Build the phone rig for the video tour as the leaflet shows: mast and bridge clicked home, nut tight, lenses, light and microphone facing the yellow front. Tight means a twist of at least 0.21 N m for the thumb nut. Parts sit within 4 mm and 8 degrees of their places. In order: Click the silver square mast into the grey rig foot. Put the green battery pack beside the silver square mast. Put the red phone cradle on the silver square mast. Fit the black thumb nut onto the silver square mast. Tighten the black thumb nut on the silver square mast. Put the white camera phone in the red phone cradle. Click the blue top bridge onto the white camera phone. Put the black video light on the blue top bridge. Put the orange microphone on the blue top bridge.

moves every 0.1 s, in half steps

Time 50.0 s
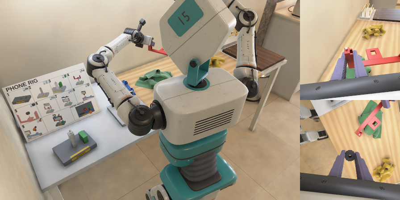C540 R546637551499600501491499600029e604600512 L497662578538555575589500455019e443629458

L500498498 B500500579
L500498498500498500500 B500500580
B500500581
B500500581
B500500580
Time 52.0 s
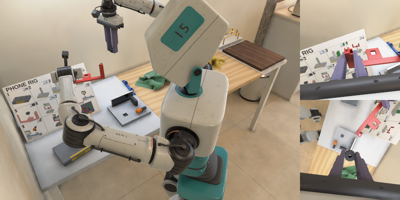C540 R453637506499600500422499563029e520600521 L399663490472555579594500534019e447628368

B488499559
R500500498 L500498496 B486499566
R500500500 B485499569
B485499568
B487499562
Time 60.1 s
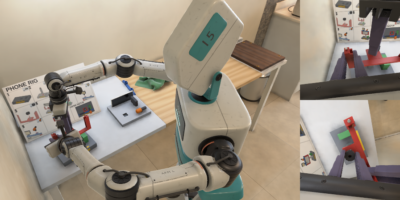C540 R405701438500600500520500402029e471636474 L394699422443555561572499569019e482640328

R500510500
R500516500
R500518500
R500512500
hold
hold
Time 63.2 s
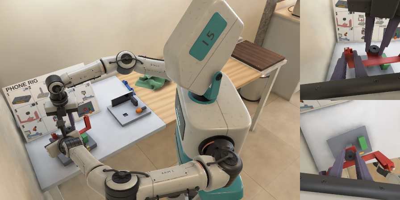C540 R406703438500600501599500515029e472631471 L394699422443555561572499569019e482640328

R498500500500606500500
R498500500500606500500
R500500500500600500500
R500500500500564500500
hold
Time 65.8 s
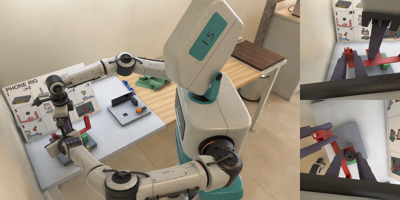C540 R405703438500600501466499594039e471634474 L394699422443555561572499569019e482640328

R500500500500392500500
R500502500500392500500
R498502500500392500500
R500500500500392500500
R500500500500392500500
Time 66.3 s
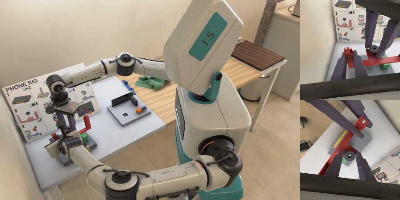C540 R405703438499600500402499520039e471636476 L394699422443555561572499569019e482640328

R500500502500394500500
R500500500500394500500
R500500500502392500500
R500502500502392500500e498500492
R500502500500392498500
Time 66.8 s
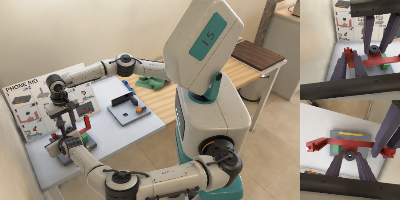C540 R405703438499600500431499428039e471637476 L394699422443555561572499569019e482640328

R500500500500392498500
R500500500500392500500
R500500500500392500500
R498500502500416500500
R498500498500460500500
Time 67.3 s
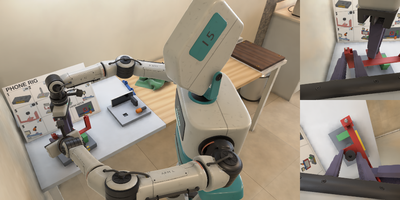C540 R405703438501600499518499402039e471638474 L394699422443555561572499569019e482640328

hold
hold
R500500502500500500461
hold
hold
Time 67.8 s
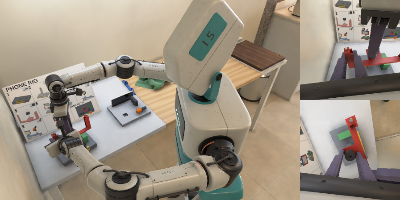C540 R405703438501600499523499403039e471638474 L394699422443555561572499569019e482640328

hold
hold
hold
R500502500500524500500
R500502500500568500500
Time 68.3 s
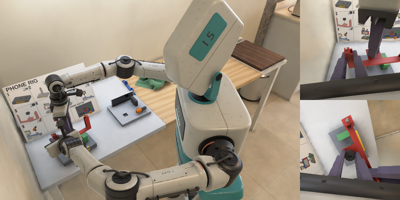C540 R405703438501600500509499400030e471638474 L394699422443555561572499569019e482640328

R500502500500598500500
R500502500500608500500
R500502500500610500500
R500502500500610500500e502490502
R500502500500608500500
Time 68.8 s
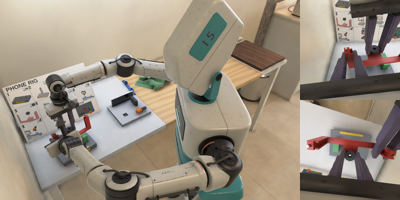C540 R405703438500600499420499440030e471637475 L394699422443555561572499569019e482640328

R500502500500608500500
R500502500500610500500
R500502500500610500500
R500502500500608500500
R498502500500608500500
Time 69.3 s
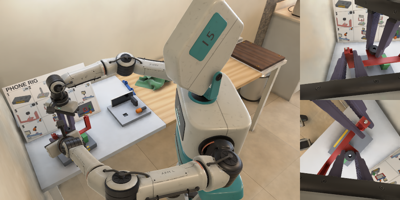C540 R406703438499600500407499536030e471636475 L394699422443555561572499569019e482640328

R498502500500610500500
R498502500500610500500
R498502500500610500500e504492496
R498502500500610500500
R498502500500608500500
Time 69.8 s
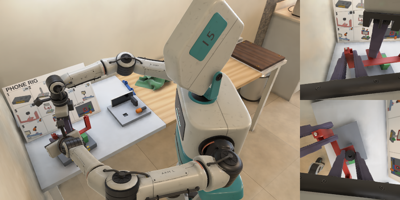C540 R406703438499600501473499596030e472634474 L394699422442555561572499569019e482640328

R498502500500608500500
R498502500500610500500
R498502500500610502500
R498502500500610502500
R498502500500610500500
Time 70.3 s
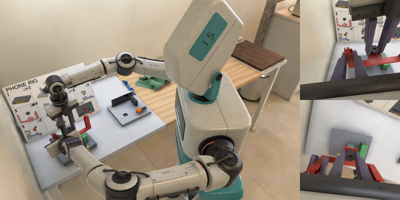C540 R406703438500600501576499565030e472633473 L394699422443555561572499569019e482640328

R498502500500608500500e504492492
R498502502500608500500
R498502502500610500500
R498502502500610500500
R500502502500608500500
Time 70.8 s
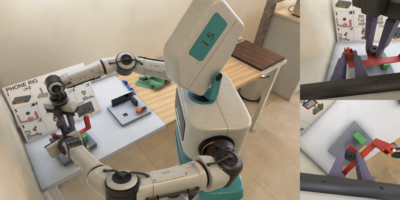C540 R405703438501600500595499469030e472632471 L394699422443555561572499569019e482640328

R500502502500608500500
R500502502500584500500
R500502500500542500500
hold
hold
R500500502500500500510
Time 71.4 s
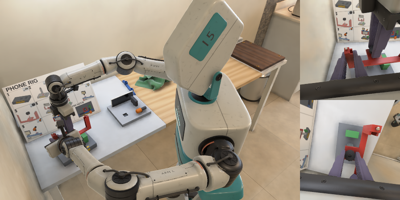C540 R405703438501600500570499428030e472631471 L394699422443555561572499569019e482640328

hold
hold
R498500500
R498500498500492500500
R500502498500454500500
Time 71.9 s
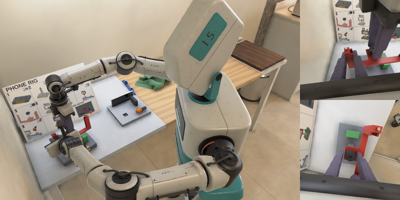C540 R405703438501600500571499430040e472632471 L394699422443555561572499569019e482640328

R500502500500414500500
R500500502500394500500
R498500500500390500500
R500500500500390500500
R500500500500392500500
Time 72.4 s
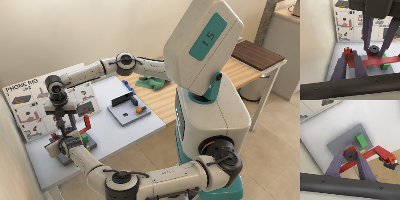C540 R405703438501600501599499515040e472633471 L394699422443555561572499569019e482640328

R500500500500392502500
R498502500500390502500
R498500500500390500500e502498502
R500500500500392500500
R500500500500392500500
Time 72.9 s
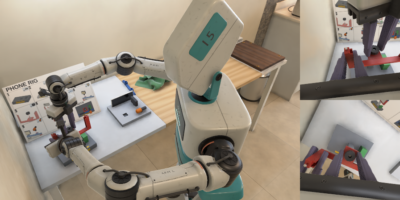C540 R405703438499600501539500592040e472633473 L394699422443555561572499569019e482640328

R500502500500390500500
R498500500500390500500
R500500500500392500500
R500500500500392500500
R500500500500390500500
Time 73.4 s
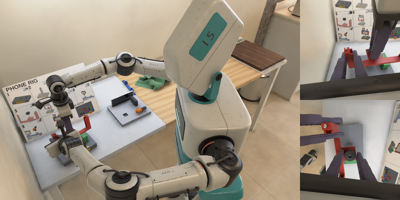C540 R405703438499600500441499581040e471635475 L394699422443555561572499569019e482640328

R500500500500390500500
R500502500500392500500
R500502500500392500500
R500500500500390500500
R500500502500390500500
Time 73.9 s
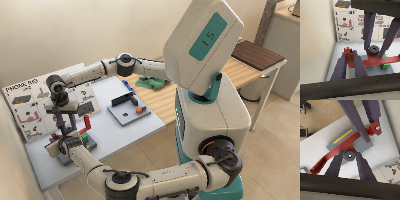C540 R406703438499600499400499491040e471637476 L394699422443555561572499569019e482640328

R498500502500392500500
R498500500502392500500
R500502498502390500500e500498492
R500502500500390500500
R500500500500392500500
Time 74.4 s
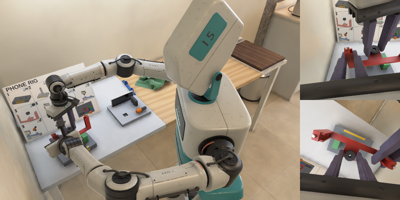C540 R405703438500600499456499410040e471637475 L394699422443555561572499569019e482640328

R500500502500392500500
R500500500500398500500
R500500500500436500500
R500500500500476500500
hold
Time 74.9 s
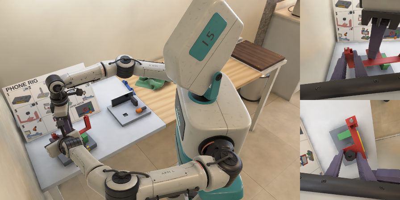C540 R405703438500600499524499403040e471638475 L394699422443555561572499569019e482640328

R500500500502502500460
hold
R498500500500500500500
hold
hold
